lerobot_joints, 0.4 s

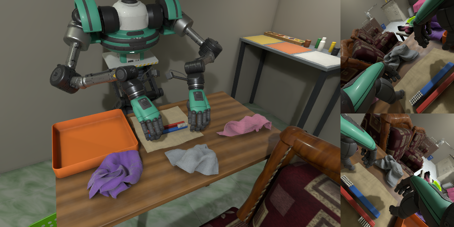R joints 52 31 -41 98 35 -76 30, 601 -121 69, -2 5 -100, 98 19 -1, 39, tips 15 18 125, 21 72 125, 4 73 125, -12 73 122, -27 75 109. L joints 66 28 -62 89 40 -66 39, 608 37 50, -2 -7 -100, -96 28 0, 31, tips 15 -24 124, 21 -70 126, 4 -70 125, -12 -70 121, -28 -72 109. Torso joints 199. Base. Camera 1140 -333 541, -73 38 -56, 46 89 1
{"right_j1.pos": 51.8, "right_j2.pos": 31.4, "right_j3.pos": -40.6, "right_j4.pos": 97.5, "right_j5.pos": 34.7, "right_j6.pos": -75.8, "right_j7.pos": 30.5, "right_grip.pos": 41, "right_thumb_x.pos": 15.1, "right_thumb_y.pos": 18.1, "right_thumb_z.pos": 124.6, "right_index_x.pos": 20.9, "right_index_y.pos": 71.7, "right_index_z.pos": 125.2, "right_middle_x.pos": 4.2, "right_middle_y.pos": 72.5, "right_middle_z.pos": 125.3, "right_ring_x.pos": -12.2, "right_ring_y.pos": 72.5, "right_ring_z.pos": 121.6, "right_little_x.pos": -27.1, "right_little_y.pos": 75.3, "right_little_z.pos": 109.5, "left_j1.pos": 65.9, "left_j2.pos": 27.9, "left_j3.pos": -62.2, "left_j4.pos": 89.2, "left_j5.pos": 40.3, "left_j6.pos": -65.9, "left_j7.pos": 39.2, "left_grip.pos": 32, "left_thumb_x.pos": 14.9, "left_thumb_y.pos": -23.8, "left_thumb_z.pos": 124.4, "left_index_x.pos": 21.3, "left_index_y.pos": -69.5, "left_index_z.pos": 125.8, "left_middle_x.pos": 4.1, "left_middle_y.pos": -69.8, "left_middle_z.pos": 125.3, "left_ring_x.pos": -12.3, "left_ring_y.pos": -70.0, "left_ring_z.pos": 121.5, "left_little_x.pos": -27.9, "left_little_y.pos": -72.3, "left_little_z.pos": 109.3, "t1.pos": 199.0, "forward.pos": 0.0, "left.pos": 0.0, "turn_left.pos": 0.0}

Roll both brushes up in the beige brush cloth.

{"right_j1.pos": 50.1, "right_j2.pos": 29.7, "right_j3.pos": -42.1, "right_j4.pos": 94.3, "right_j5.pos": 32.0, "right_j6.pos": -71.3, "right_j7.pos": 30.5, "right_grip.pos": 33, "right_thumb_x.pos": 15.1, "right_thumb_y.pos": 22.2, "right_thumb_z.pos": 124.6, "right_index_x.pos": 21.8, "right_index_y.pos": 70.3, "right_index_z.pos": 125.2, "right_middle_x.pos": 4.2, "right_middle_y.pos": 70.6, "right_middle_z.pos": 125.3, "right_ring_x.pos": -12.2, "right_ring_y.pos": 70.9, "right_ring_z.pos": 121.7, "right_little_x.pos": -28.2, "right_little_y.pos": 73.4, "right_little_z.pos": 109.5, "left_j1.pos": 64.8, "left_j2.pos": 27.0, "left_j3.pos": -62.8, "left_j4.pos": 86.7, "left_j5.pos": 39.5, "left_j6.pos": -64.0, "left_j7.pos": 38.6, "left_grip.pos": 32, "left_thumb_x.pos": 14.8, "left_thumb_y.pos": -24.0, "left_thumb_z.pos": 124.3, "left_index_x.pos": 21.4, "left_index_y.pos": -70.3, "left_index_z.pos": 125.9, "left_middle_x.pos": 4.0, "left_middle_y.pos": -70.6, "left_middle_z.pos": 125.3, "left_ring_x.pos": -12.3, "left_ring_y.pos": -69.9, "left_ring_z.pos": 121.5, "left_little_x.pos": -27.8, "left_little_y.pos": -72.1, "left_little_z.pos": 109.3, "t1.pos": 199.0, "forward.pos": 0.0, "left.pos": 0.0, "turn_left.pos": 0.0}
